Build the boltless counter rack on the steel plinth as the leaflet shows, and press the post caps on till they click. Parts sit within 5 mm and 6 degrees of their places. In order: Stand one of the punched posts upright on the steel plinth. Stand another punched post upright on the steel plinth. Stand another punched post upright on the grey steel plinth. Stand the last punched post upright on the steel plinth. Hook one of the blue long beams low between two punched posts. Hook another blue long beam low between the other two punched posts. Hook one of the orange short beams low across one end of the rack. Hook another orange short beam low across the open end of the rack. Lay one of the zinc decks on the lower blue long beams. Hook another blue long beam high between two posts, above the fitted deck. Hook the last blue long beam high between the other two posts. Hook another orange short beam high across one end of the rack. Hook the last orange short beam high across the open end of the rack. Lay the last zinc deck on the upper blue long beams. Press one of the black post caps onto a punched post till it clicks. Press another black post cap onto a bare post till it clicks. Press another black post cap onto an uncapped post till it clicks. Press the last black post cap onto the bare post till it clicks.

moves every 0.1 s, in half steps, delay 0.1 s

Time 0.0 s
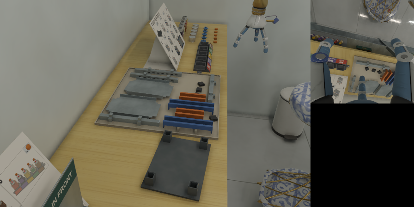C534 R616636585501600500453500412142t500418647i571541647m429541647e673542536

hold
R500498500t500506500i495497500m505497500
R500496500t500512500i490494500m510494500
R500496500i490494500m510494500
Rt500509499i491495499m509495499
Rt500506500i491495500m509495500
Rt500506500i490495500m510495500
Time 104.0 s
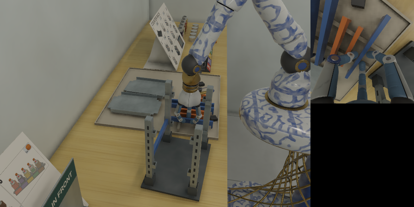C534 R531677488502600509481509402024t500480647i517510647m483510647e574546493

hold
R499498502500502500500
hold
R500500500
hold
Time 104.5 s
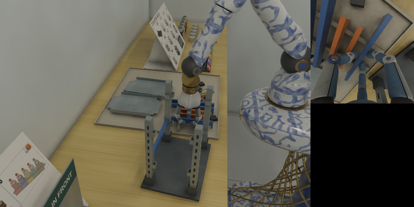C534 R532678488502600509480509402024t500480647i517510647m483510647e574547493

hold
Rt500505500i496497500m505497500
hold
Rt500505500i496497500
Rt500503500i495497500m505497500
Rt500500499i495497500m505497500
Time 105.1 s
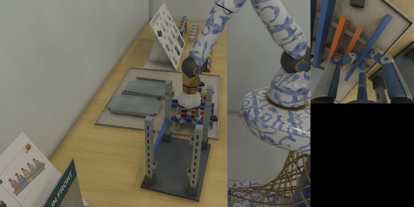C534 R532678488502600509480509402015t500484647i513508647m487508647e574547493

Rt500500499m505496499
Ri495496499m506496499
Ri494496499m502498499
hold
Ri495497499
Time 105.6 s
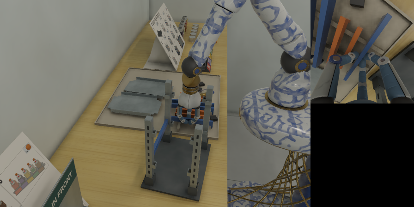C534 R532678488502600509480509402009t500482647i507505647m492506647e574547493

Rt500509496i491494493m511493493
Rt500517492i482488486m521487486
Rt500523488i476485479m527484479
Rt500522488
hold
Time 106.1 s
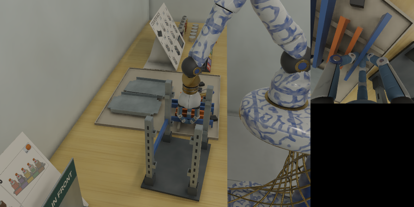C534 R532678488502600509480509402004t500484646i505504646m495504646e574547493

hold
R500486500
R500470500
R500450500500498500500
R501434498
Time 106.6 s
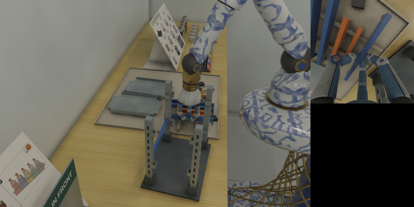C534 R531672488501600509481509402004t500484646i505504646m495504646e578543494

R501418498498492499500
R500406496498482499500
R502396492500472500500
R501390489500464500500
R499386488501462498500
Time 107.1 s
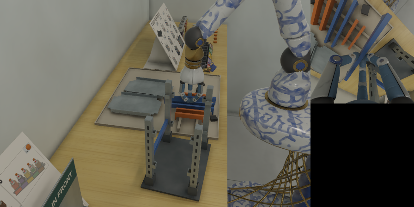C534 R531645486499600508500508400004t500484646i505504646m495504646e596534495

R499386488501462498500
R501388489500460500500
R501388485500458500500
R500394473501454498500
R499410455499448497500
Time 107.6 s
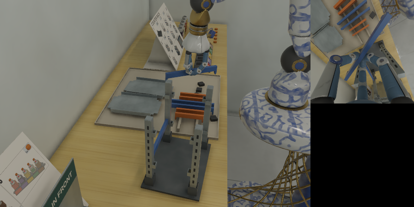C534 R531615482496600508538509408004t500484646i505504646m495504646e611530492

R498444426498440499500
R499478400500434500500
R498496388500436500500
R497500386499444502500
R498500384497452501500
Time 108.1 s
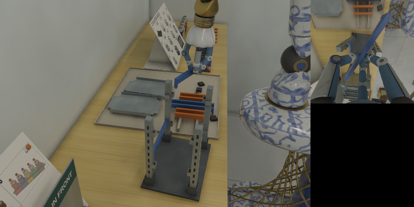C534 R531607456492600504582509443004t500484646i505504646m495504646e607530489

R499504386497458501500
R498524402497462501500
R498550421497466501500
R499580455499480502500
R501602485
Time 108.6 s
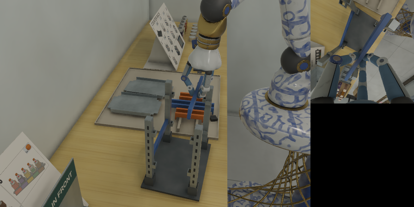C534 R530618432491600502596509472004t500484646i505504646m495504646e594535485

R500604500
R498594504
R501568503
R502542501
R504538502
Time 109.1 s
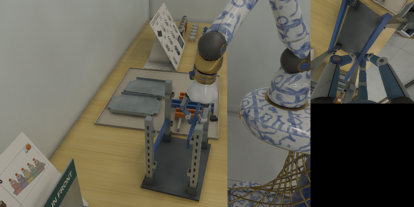C534 R530639432491600501596509472004t500484646i505504646m495504646e587539483

R504548502
R506558501
R508558497
R507538499
hold
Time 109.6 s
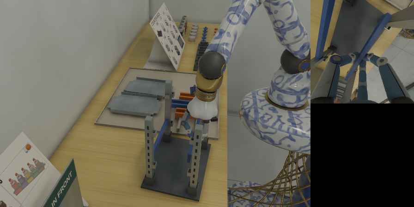C534 R532653432491600501596509472004t500484646i505504646m495504646e581542481

R502500501
hold
hold
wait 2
R507498499500492496500
R513498495499486493500
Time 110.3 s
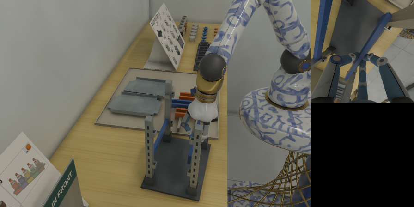C534 R533653432492600501596508474004t500484646i505504646m495504646e581542481

R512500493498488495500
R510500489
R510500489498506499500
R512502493500514500500
R511506496500512500500
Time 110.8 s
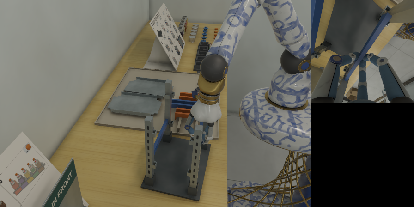C534 R536653429494600500597505474004t500484646i505504646m495504646e581542480

R507512499500508500500
R504516502
R501516503
R502516501
R500516500
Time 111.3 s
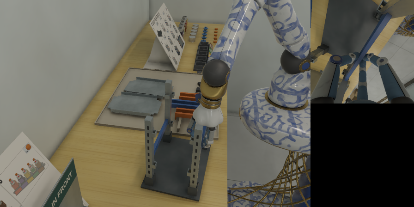C534 R537658429494600500596505471004t500484646i505504646m495504646e580543479

R500510500
hold
hold
Rt500511495i487492491m513492491
Rt500500499i499500500m501500500
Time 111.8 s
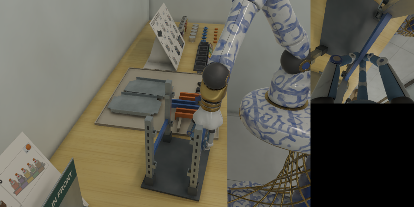C534 R537659429494600500596505471004t500484646i505504646m495504646e579544479

Rt500499500i501500500m499500500
Rt500499500i501501500m499501500
Rt500499499i501501499m499501499
Rt500498499i502501499m498501499
Rt500495500i508504500m492504500
hold
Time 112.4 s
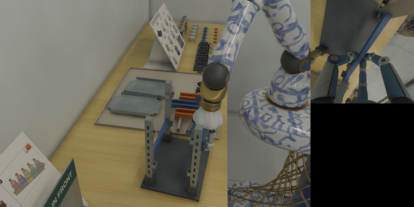C534 R537659429494600500596505471013t500480646i509507646m491507646e579544479

Rt500498501i507503501m493503501
Rt500501500
Rt500503500m498500500
Rt500504500i501500500
Rm499500500
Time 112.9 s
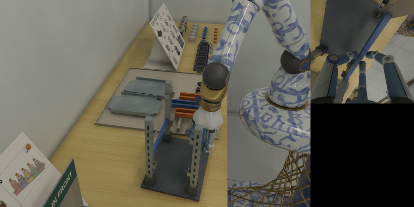C534 R537659429494600500596505471022t500480646i516510647m484510646e579544479

hold
hold
R500484500t500499500i501500500m499500500
R503468499
R517466497
R530474492
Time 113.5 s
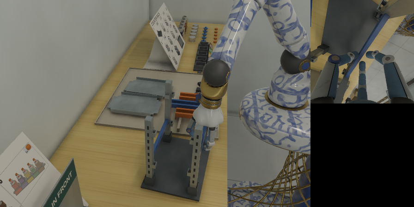C534 R537655429494600500596506471023t500480647i517509647m483510646e582542480

R548480488
R564480482
R574474480500502500500
R572462484500506500500
R547434498501518498500
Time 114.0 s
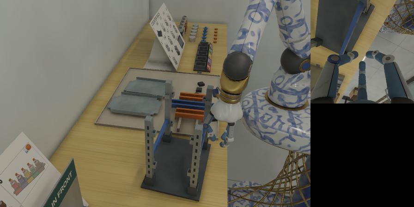C534 R553648425493600500595506470023t500480647i517510647m483510646e595535479

R518406513501528498500
R499394521501532498500
R491394529501534498500
R480406546502540496500
R472422567502544496500
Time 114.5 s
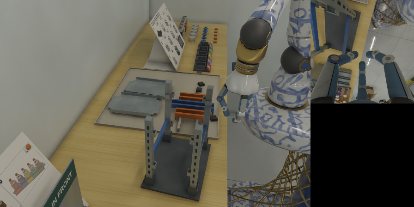C534 R556622430494600502583506445023t500480647i517510647m483510646e613529485

R465450587503544499500
R462476602503542499500
R461492605503540499500
R459498604503540499500
R459500604503538499500
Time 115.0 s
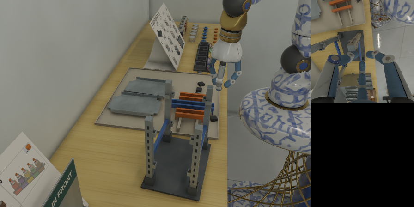C534 R547613455496600505556506417023t500480647i517510647m483510646e620529488

R460502607502538501500
R461508605502540501500
R463518600503540499500
R467546586504538500500
R474576568504536502500
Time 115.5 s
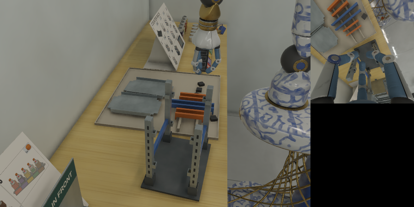C534 R537617483499600506522506403023t500480647i517510647m483510646e613529491

R484596543502530501500
R491604524502524501500
R495610515502522501500
R496610513502520501500
R494610513501520503500
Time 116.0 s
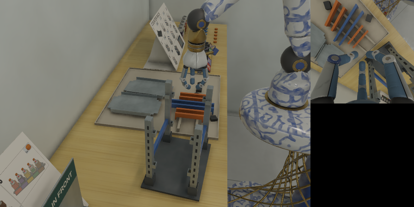C534 R534644492502600508496508400023t500480647i517510647m483510646e596534496

R494606513501520503500
R497590510501518503500
R497570507501514503500
R499538502
hold
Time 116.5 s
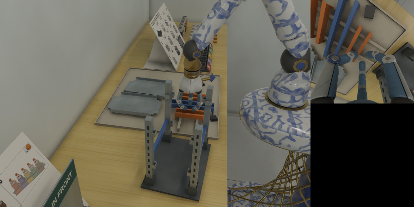C534 R533668495502600508480509402023t500480647i517510647m483510646e581541497

hold
R500500500500500500500
hold
hold
hold
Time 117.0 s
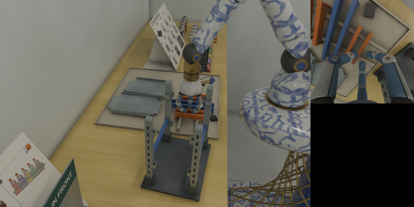C534 R533669495502600508480509402023t500480647i517510647m483510646e581541497

R502514501
R503528504
R501530503
R501528503
R501526503
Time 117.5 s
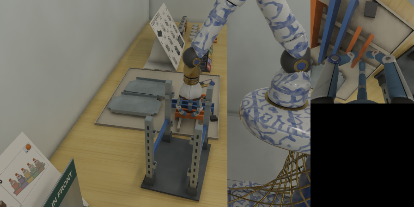C534 R533674496502600508480509402023t500480647i517510647m483510646e577544497

R501524503
hold
R502504501
hold
hold
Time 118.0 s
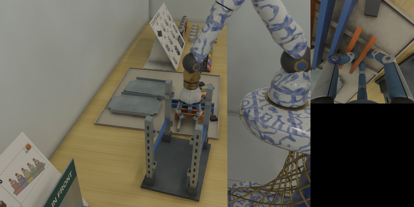C534 R533678496502600508480509402023t500480647i517510647m483510646e575546497

Rt500503500i497499500m502499500
Rt500505500i496498500m504498500
Rt500505500i496498500
Rt500505500i495497500m504498500
Rt500501500i495497500m504498500
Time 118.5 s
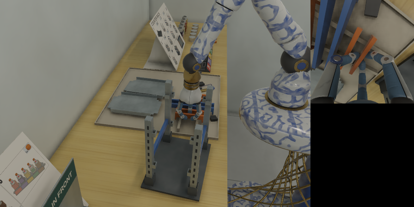C534 R533678496502600508480509402016t500484647i513508647m486508647e575546497

Ri500499500m504497500
Rt500500499i501500499m504497500
Rm505496499
Rm505496499
Rm503497499
